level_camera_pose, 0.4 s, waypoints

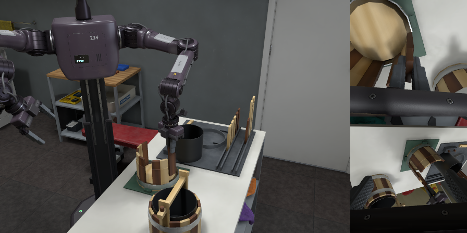R -477 564 1032, 47 82 32, 7 -40 91, 110. L -26 752 1177, 0 100 0, 70 0 -71, 9. Base. Camera 1778, -1 45 89, 100 1 0
R381641508547582532507460591110 L494688544500600500570500429009 B500500500

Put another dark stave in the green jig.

R381641508546582532507460591110 L493694544500600500571500430000
